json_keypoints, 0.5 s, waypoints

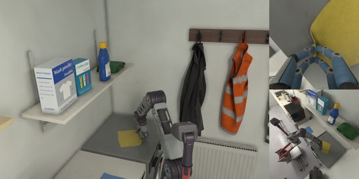R 649 -510 881, -5 -20 -98, 97 -26 0, 0, tips 18 -4 147, 18 12 147, -18 5 148, -18 -4 148. Base. Camera 123 1073 2003, 33 -86 -38, -94 -35 -2
{"arm": {"points": [655.7, -485.5, 998.1, 639.5, -507.4, 880.8, 658.9, -512.5, 880.8], "thumb": [18.2, -4.2, 146.7], "index": [18.4, 11.8, 147.0], "middle": [-18.4, 4.5, 148.2], "ring": [-18.4, -4.5, 148.2]}, "base": [0.0, 0.0, 0.000]}

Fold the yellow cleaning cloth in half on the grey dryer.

{"arm": {"points": [706.9, -483.7, 1036.4, 691.4, -507.3, 919.4, 711.2, -510.0, 919.0], "thumb": [18.2, 11.7, 138.7], "index": [18.4, -12.2, 135.0], "middle": [-18.4, -21.4, 133.2], "ring": [-18.4, 21.5, 133.2]}}
